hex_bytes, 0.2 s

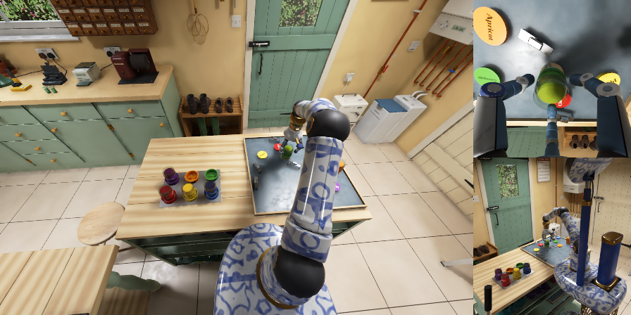R 279 659 618, 1 100 1, -90 0 43, 64, tips 0 -40 146, 35 20 146, -35 20 146. Base. Head -4 50. Camera 742, 0 77 64, 100 0 0

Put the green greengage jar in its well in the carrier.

8017FF867800800800BD28008548017C17D880183F7D8801800800800800800
